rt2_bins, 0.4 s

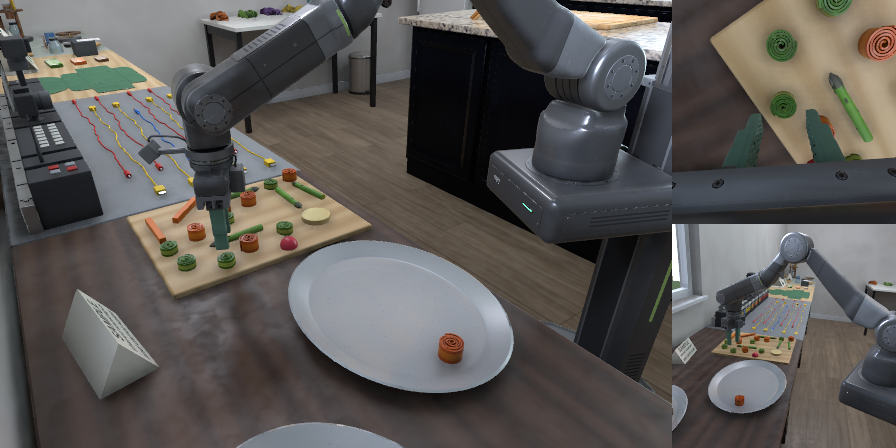R 718 94 70, 0 0 -100, -1 -100 0, 41. Camera 631 793 461, -12 -87 -49, -99 15 -2

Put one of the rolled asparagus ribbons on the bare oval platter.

0 128 128 106 128 128 129 159
